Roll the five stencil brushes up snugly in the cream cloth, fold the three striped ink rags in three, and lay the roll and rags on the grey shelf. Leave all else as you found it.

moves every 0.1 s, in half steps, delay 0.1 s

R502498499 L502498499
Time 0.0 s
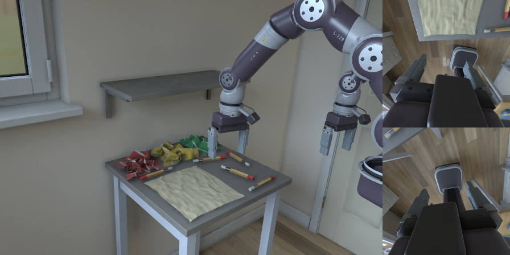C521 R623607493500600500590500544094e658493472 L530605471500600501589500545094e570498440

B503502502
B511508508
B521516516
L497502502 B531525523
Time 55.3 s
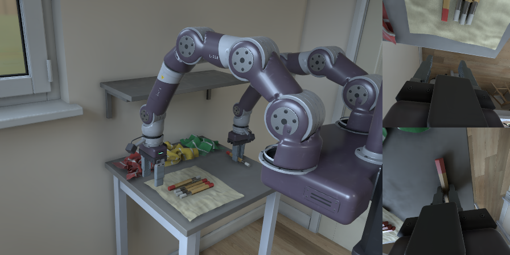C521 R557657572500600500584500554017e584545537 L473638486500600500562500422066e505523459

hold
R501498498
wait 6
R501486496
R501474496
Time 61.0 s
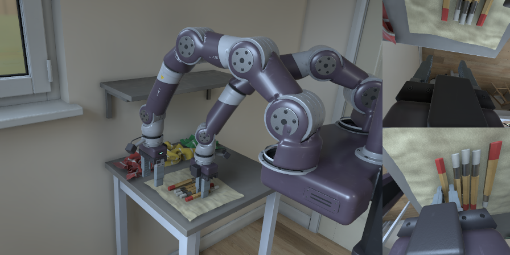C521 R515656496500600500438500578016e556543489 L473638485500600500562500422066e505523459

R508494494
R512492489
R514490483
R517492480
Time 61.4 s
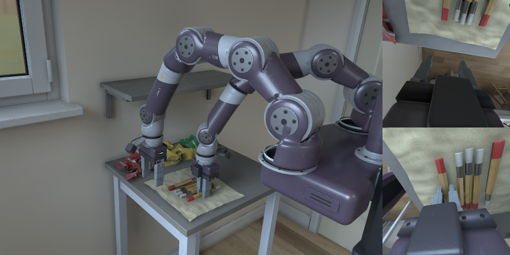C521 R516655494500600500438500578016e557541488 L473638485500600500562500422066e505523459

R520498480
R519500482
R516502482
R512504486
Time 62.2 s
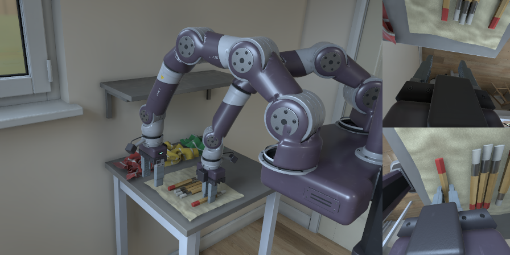C521 R521656489500600500438500578016e557539485 L473638485500600500562500422066e505523459

hold
R503498500500498500510
R503498500500498500507
hold
hold
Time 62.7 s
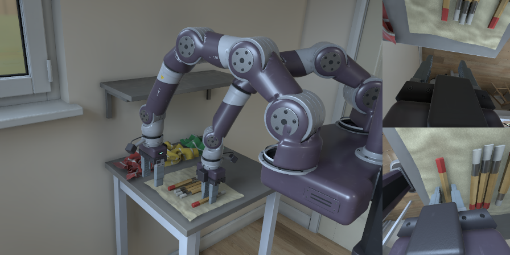C521 R521656489500600500437500578026e557539485 L473638485500600500562500422066e505523459

hold
hold
hold
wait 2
R502488501
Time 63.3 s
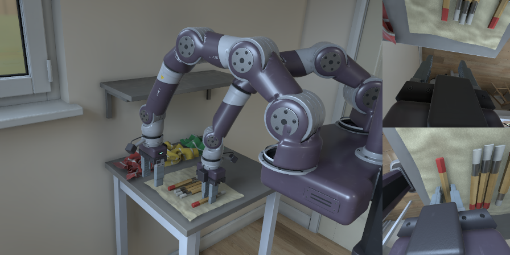C521 R521656489500600500437500578023e557539485 L473638485500600500562500422066e505523459

R502478501502500501503
R505470504
R508468509500500500511
R504472522
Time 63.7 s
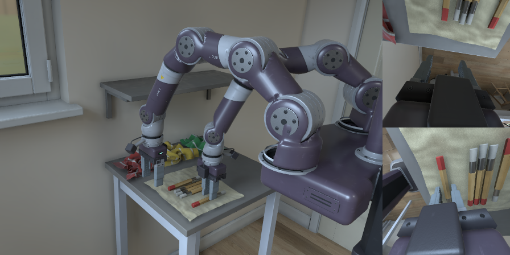C521 R521651490500600500437499578037e559535485 L473638485500600500562500422066e505523459

R503482537500500500513
R499490552
R496492560500500500505
R496496560
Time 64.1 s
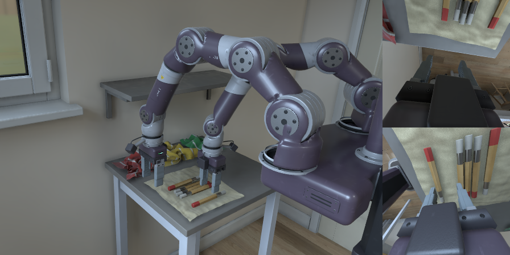C521 R521648500500600500437500578055e560533491 L473638485500600500562500422066e505523459

R497498556
R494502550
R493506544
R495508533
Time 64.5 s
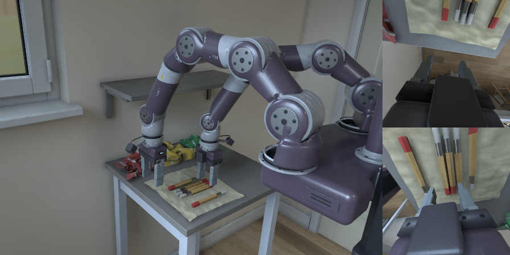C521 R519649510500600500437500578055e560536498 L473638485500600500562500422066e505523459

R497506521500500500503
R499502510
hold
hold
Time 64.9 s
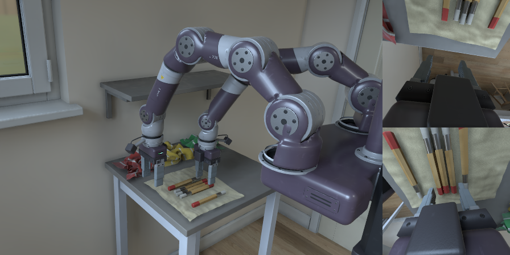C521 R518650513500600500437500578058e560538500 L473638485500600500562500422066e505523459

R503498500
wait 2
R503502500
R503506500
R503512500502502501500
R503516500
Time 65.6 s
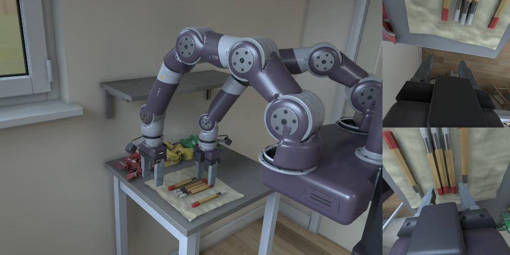C521 R518651513500600500437500578058e559539500 L473638485500600500562500422066e505523459

R503518500
R503518500
R501514498
R503510500
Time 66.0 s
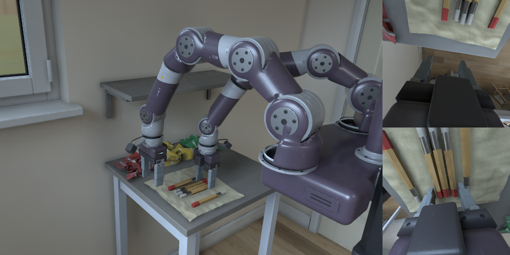C521 R518655513500600500438500578058e559543500 L473638485500600500562500422066e505523459

hold
hold
hold
R501498498500500500497
hold
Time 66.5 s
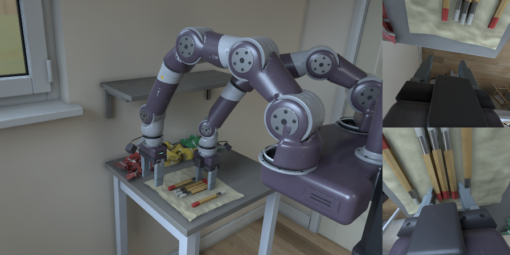C521 R518656513500600500438500578058e559543500 L473638485500600500562500422066e505523459

hold
hold
R503498500499500502497
hold
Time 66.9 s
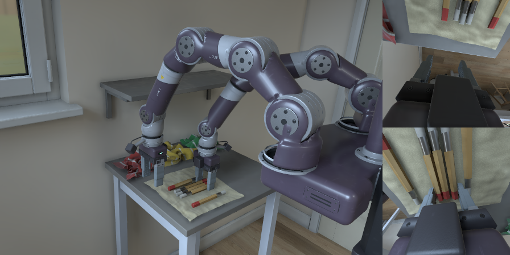C521 R518656513500600500438500578052e559543500 L473638485500600500562500422066e505523459

R503498500500500500497
hold
R503498500500500500497
hold
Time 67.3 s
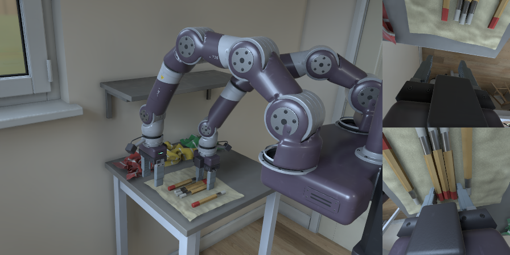C521 R518656513500600500438500578051e559543500 L473638485500600500562500422066e505523459

hold
hold
hold
hold
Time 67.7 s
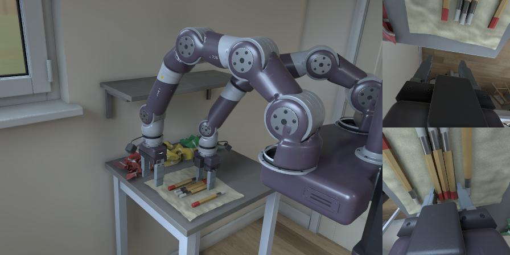C521 R518656513500600500438500578050e559543500 L473638485500600500562500422066e505523459

hold
hold
hold
hold
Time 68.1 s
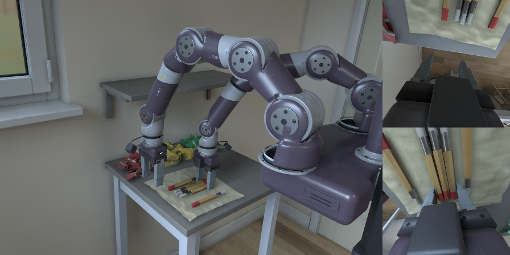C521 R518656513500600500438500578050e559543500 L473638485500600500562500422066e505523459

hold
hold
hold
hold
hold
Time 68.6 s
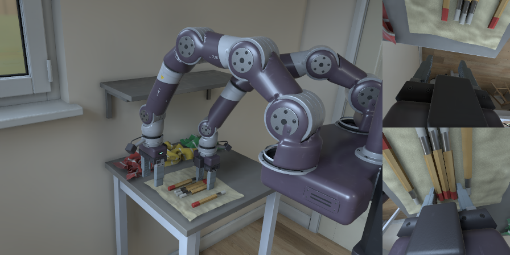C521 R518656513500600500438500578050e559543500 L473638485500600500562500422066e505523459

hold
hold
hold
hold
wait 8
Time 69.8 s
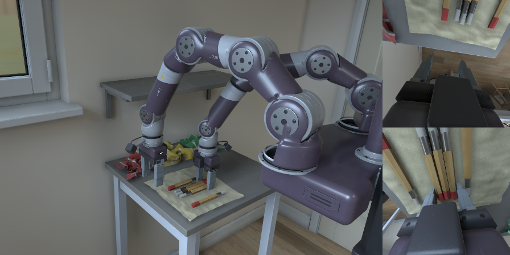C521 R518656513500600500438500578050e559543500 L473638485500600500562500422066e505523459

hold
hold
hold
hold
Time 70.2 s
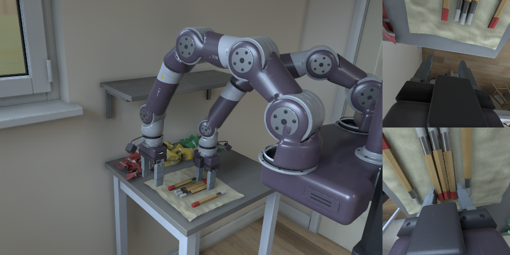C521 R518656513500600500438500578050e559543500 L473638485500600500562500422066e505523459

hold
hold
hold
hold
hold
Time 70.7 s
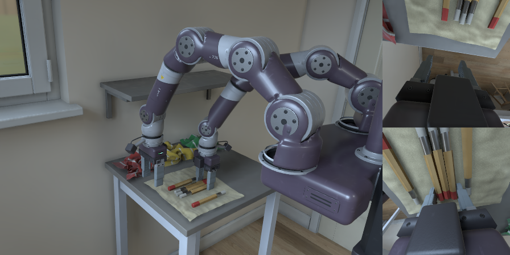C521 R518656513500600500438500578050e559543500 L473638485500600500562500422066e505523459

hold
hold
hold
hold
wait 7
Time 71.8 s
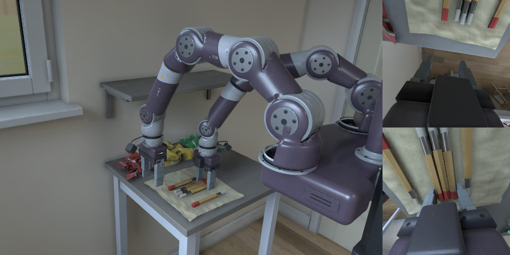C521 R518656513500600500438500578050e559543500 L473638485500600500562500422066e505523459

hold
hold
hold
hold
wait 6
